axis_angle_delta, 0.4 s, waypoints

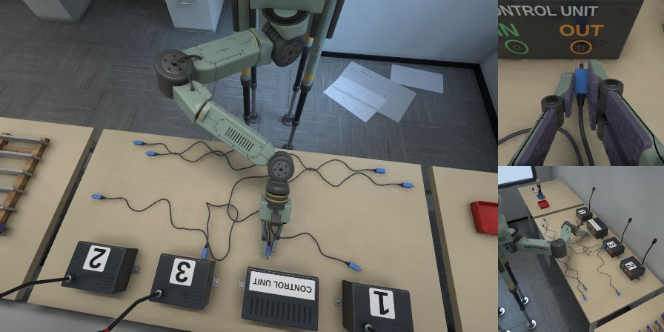R 831 34 801, 78 -1 -63, 0 -100 0, 13. Base. Camera 867 -8 1495, -37 -7 -93, -13 99 -2

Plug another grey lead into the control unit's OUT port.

position: 1.8 0.0 0.0; rotation: 0.63 -0.32 0.71 0.7; gripper: 0.0
base: 0.0 0.0 0.0
